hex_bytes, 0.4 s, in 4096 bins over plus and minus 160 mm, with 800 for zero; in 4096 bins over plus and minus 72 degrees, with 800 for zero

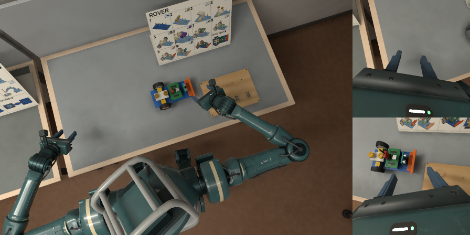R 123 1045 301, -38 79 48, 79 1 61, 80. L -489 1035 107, 7 79 61, 99 0 -13, 50. Base. Camera 2008, 0 99 17, 100 0 0

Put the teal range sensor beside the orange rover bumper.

7C084B75C83680A7BC46E8008008008008008008B0800800800
